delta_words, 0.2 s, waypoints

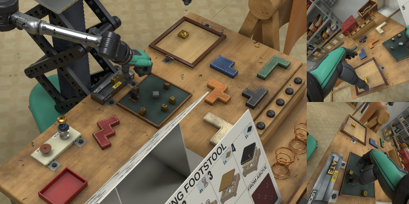R -36 1100 1179, 0 100 1, 76 -1 65, 16, tips 15 25 124, 15 69 125, 6 43 74, -10 40 66, -22 39 60. L 77 935 1390, 0 100 0, -83 0 56, 96, tips 15 12 123, 21 -106 124, 4 -106 125, -13 -107 122, -28 -104 102. Camera 1175, 1 72 70, 100 -2 0

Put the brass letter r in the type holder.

R right 2 down 6 near 1 cw 3 open 1t500500500i500500500m500500500r500500500l501500499 L right 0
